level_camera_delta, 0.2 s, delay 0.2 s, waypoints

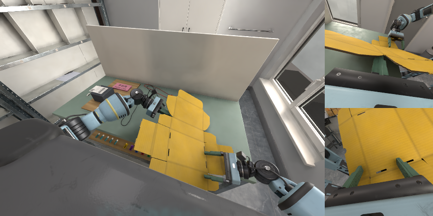R 211 551 170, -89 38 25, 26 -3 96, 96. L 45 445 381, 88 34 -34, -36 0 -93, 0. Base. Camera 1425, 0 71 70, 100 0 0

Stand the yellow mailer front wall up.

R499518499492502497501 L489504462501501505501 B500500500
